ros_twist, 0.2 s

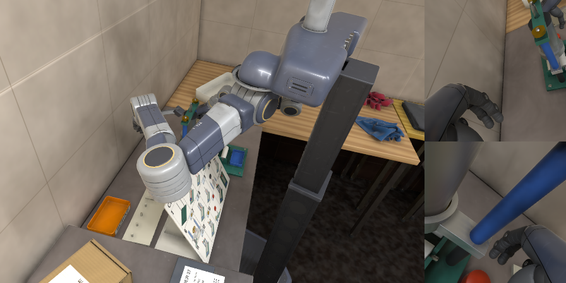R 479 -209 860, 0 0 -100, 95 31 0, 56, tips 15 11 125, 24 82 125, 7 82 125, -10 41 66, -22 39 59. L 424 216 1078, 0 0 -100, -70 71 1, 38, tips 15 -20 124, 24 -73 126, 6 -74 125, -10 -40 66, -21 -39 60. Base. Camera -120 824 1744, 34 -70 -63, -85 -51 10

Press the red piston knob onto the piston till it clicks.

right_twist: {linear: {x: 0.000, y: -0.002, z: -0.092}, angular: {x: 0.00, y: 0.00, z: 0.00}}
right_gripper: {position: 0.056}
right_thumb: {thumb_x: 0.000, thumb_y: 0.000, thumb_z: 0.000}
right_index: {index_x: 0.000, index_y: 0.000, index_z: 0.000}
right_middle: {middle_x: 0.000, middle_y: 0.000, middle_z: 0.000}
right_ring: {ring_x: 0.000, ring_y: 0.000, ring_z: 0.000}
right_little: {little_x: 0.000, little_y: 0.000, little_z: 0.000}
left_twist: {linear: {x: 0.000, y: 0.000, z: 0.000}, angular: {x: 0.00, y: 0.00, z: 0.00}}
left_gripper: {position: 0.039}
left_thumb: {thumb_x: 0.000, thumb_y: 0.000, thumb_z: 0.000}
left_index: {index_x: 0.000, index_y: 0.000, index_z: 0.000}
left_middle: {middle_x: 0.000, middle_y: 0.000, middle_z: 0.000}
left_ring: {ring_x: 0.000, ring_y: 0.000, ring_z: 0.000}
left_little: {little_x: 0.000, little_y: 0.000, little_z: 0.000}
cmd_vel: {linear: {x: 0.000, y: 0.000}, angular: {z: 0.00}}
